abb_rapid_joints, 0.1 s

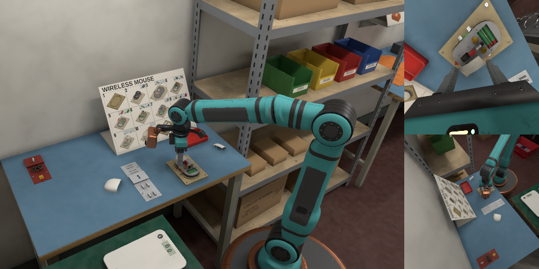R joints -3 -7 117 0 69 -32, 565 26 861, 0 0 -100, -58 81 0, 66. Camera -23 1036 1829, 36 -73 -58, -87 -49 8
MoveAbsJ [-3.0,-7.0,117.5,0.0,69.3,-32.4], vmax, fine, tool0;
g_MoveTo 66.0;

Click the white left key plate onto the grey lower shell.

MoveAbsJ [-3.0,-6.9,117.8,0.0,68.9,-32.5], vmax, fine, tool0;
g_MoveTo 63.6;
